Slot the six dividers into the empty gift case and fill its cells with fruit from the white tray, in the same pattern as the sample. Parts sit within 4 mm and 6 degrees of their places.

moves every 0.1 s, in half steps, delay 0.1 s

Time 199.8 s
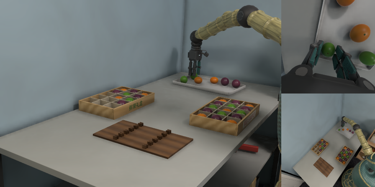C516 R588624815500600500438500422041e636528711

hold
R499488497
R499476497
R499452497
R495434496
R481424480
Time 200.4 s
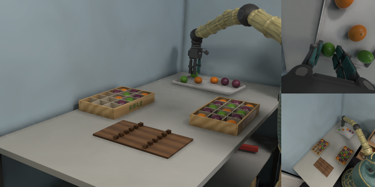C516 R589620815500600500438500422040e637525711

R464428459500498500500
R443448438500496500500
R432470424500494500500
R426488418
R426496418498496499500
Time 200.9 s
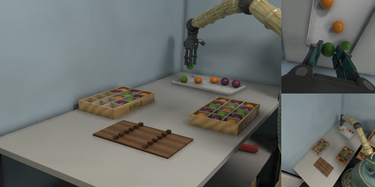C516 R579605805499600500439500420040e634509703

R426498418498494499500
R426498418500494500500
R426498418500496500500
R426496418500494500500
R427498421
